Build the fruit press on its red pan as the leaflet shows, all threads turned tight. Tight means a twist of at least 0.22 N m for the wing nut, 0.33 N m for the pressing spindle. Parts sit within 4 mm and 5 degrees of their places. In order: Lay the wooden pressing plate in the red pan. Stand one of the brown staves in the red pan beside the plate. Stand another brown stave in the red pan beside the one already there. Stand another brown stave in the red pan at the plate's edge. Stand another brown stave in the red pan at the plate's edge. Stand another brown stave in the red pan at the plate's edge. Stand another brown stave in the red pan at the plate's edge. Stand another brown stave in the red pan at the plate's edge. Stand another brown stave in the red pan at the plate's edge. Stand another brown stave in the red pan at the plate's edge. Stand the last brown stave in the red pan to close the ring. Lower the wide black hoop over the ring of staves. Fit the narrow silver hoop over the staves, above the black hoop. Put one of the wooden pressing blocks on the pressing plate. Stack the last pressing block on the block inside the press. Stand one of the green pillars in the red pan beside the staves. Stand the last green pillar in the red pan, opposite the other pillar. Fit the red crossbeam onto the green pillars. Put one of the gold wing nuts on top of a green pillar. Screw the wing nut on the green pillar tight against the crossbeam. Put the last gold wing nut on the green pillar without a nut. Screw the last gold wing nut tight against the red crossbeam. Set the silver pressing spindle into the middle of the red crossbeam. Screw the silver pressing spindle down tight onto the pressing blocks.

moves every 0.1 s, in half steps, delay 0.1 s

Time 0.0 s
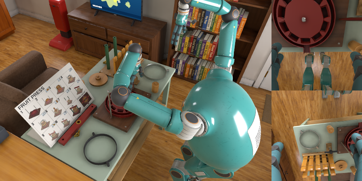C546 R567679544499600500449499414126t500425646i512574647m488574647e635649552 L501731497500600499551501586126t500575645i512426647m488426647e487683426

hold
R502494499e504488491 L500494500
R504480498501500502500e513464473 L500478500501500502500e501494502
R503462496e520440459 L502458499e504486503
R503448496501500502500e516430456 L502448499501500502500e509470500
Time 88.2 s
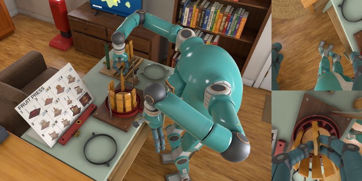C546 R484724511505600500600495501004t500488644i512510646m488509647e508670583 L519689379500600500451500587126t500575645i512426647m488426647e581655346

R591498433498482499500
R570508452499486497500
R541520471501490498500
R518520486500494500500
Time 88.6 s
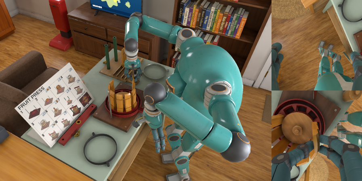C546 R501724498505600501599495513004t500488644i512511646m488509647e503670574 L519689379500600501451500587126t500575645i512426647m488426647e581655346

R506508496498498499500
hold
hold
R496496494504500497500
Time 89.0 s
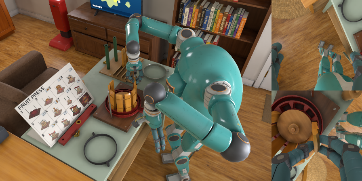C546 R502726497505600500599495515004t500488644i512511646m488509647e502672572 L519689379500600500451500587126t500575645i512426647m488426647e581655346

R496496489505502494500
R498504490504502495500t500525486i500479489
R499516497
R499522502
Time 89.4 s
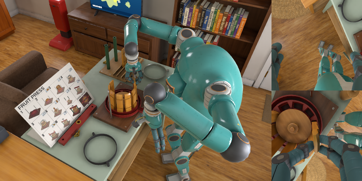C546 R502727496508600503599492514004t500488644i512511646m488509647e501672569 L519689379500600501451500587126t500575645i512426647m488426647e581655346

R499524502
R500522500
R500522500
R500522500
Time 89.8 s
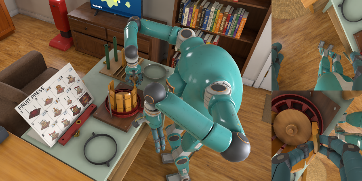C546 R502732496508600503599492514004t500488644i512511646m488509647e501675569 L519689379500600501451500587126t500575645i512426647m488426647e581655346

R500522500
hold
R500504500
hold
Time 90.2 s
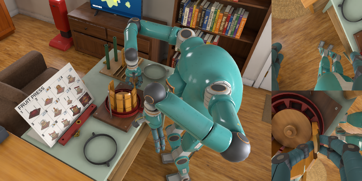C546 R502736496508600503599492514004t500488644i512511646m488509647e500677569 L519689379500600501451500587126t500575645i512426647m488426647e581655346

hold
R500500500t500513494i500489495m500489495
R500502500t500500499i500499500m500499500
Rt500499500i500501500m500501500
Rt500498500i500503500m500503500
Rt500497500i500504500m500504500
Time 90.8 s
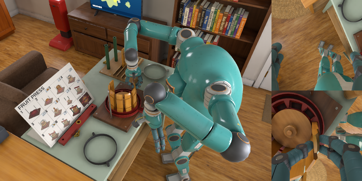C546 R502736496508600503599492514008t500486645i512512647m488510647e500677569 L519689379500600501451500587126t500575645i512426647m488426647e581655346

Rt500493500i500507499m500510499
Ri500506500m500508500
Rt500497501
Rm500502500
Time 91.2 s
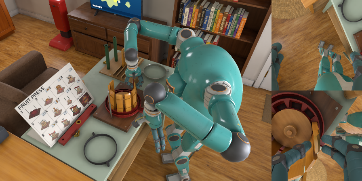C546 R502736496508600503599492514020t500480645i512518646m488518647e500677569 L519689379500600501451500587126t500575645i512426647m488426647e581655346

R500494500t500495500i500506500m500506500
R500474500
R496454505m500504500
R478448523500506500500t500498500
